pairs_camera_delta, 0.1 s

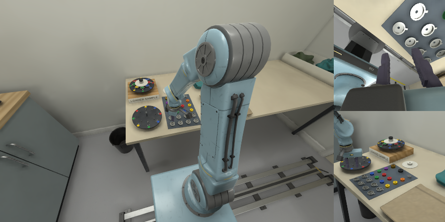R 37 43 677, 1 67 74, 37 -69 62, 37. Camera 639, 0 -67 -74

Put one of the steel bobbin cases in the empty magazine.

position x=+1 y=+21 z=+36 rotation rx=+0.0 ry=-7.1 rz=-7.1
